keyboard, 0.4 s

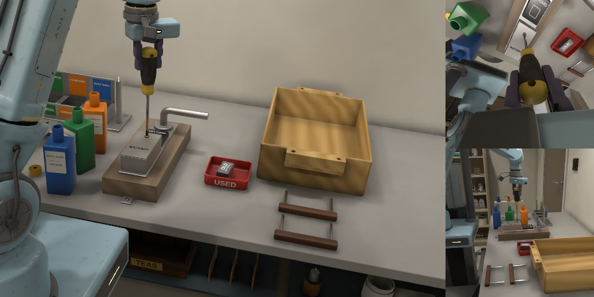R -136 369 995, 2 100 -4, 86 0 50, 31. Camera 632, 4 49 87, 100 -9 0

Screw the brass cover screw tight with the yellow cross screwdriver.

> d3 w13 e48 x9
